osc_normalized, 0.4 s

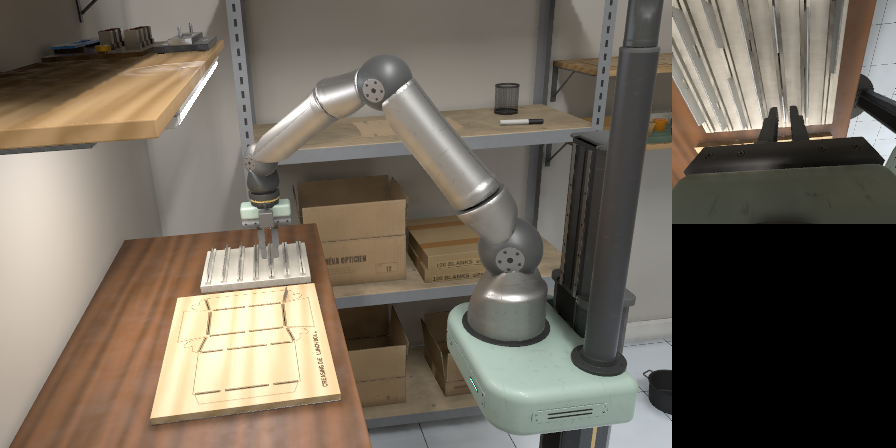R 489 -305 963, 0 0 -100, -100 0 0, 16. Base. Camera 456 963 1515, -9 -93 -36, -99 12 -5

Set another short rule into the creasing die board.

[0.003, 0.009, -0.085, 0.000, 0.000, -0.007, 0.71, 0.000, 0.000, 0.000]
